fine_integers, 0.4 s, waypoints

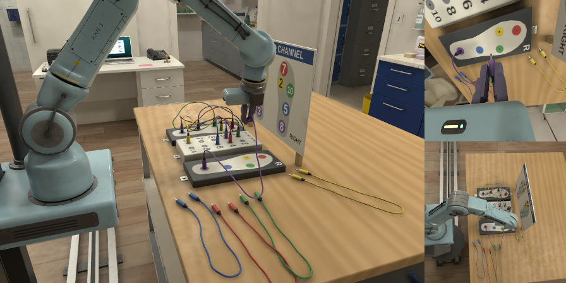R 571 -20 174, 1 20 -98, 100 -4 0, 10. Base. Camera 204 -796 480, 29 87 -41, 95 -32 0
57090,-2016,17389,-21654,-20716,-2200,1012,0,0,0

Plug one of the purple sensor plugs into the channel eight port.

52020,6217,17415,-19574,-25931,1319,0,1,3,0
